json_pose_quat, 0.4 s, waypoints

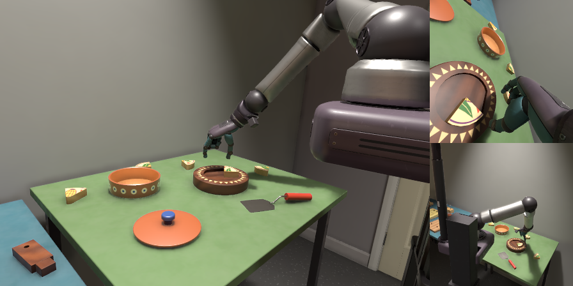R 532 -237 84, 16 -16 -97, 78 62 2, 45, tips 15 5 125, 15 87 126, 6 44 72, -10 41 63, -21 39 58. Base. Camera 64 567 354, 50 -83 -24, -85 -53 7
{"arm": {"position": [0.532, -0.237, 0.084], "rotation": [0.106, 0.433, 0.894, -0.039], "gripper": 0.045, "thumb": [0.015, 0.005, 0.125], "index": [0.015, 0.087, 0.126], "middle": [0.006, 0.044, 0.072], "ring": [-0.010, 0.041, 0.063], "little": [-0.021, 0.039, 0.058]}, "base": [0.000, 0.000, 0.000]}

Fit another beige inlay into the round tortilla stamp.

{"arm": {"position": [0.665, -0.267, 0.072], "rotation": [0.105, 0.318, 0.942, -0.024], "index": [0.015, 0.088, 0.126], "middle": [0.006, 0.044, 0.074], "ring": [-0.010, 0.040, 0.066], "little": [-0.021, 0.039, 0.059]}}
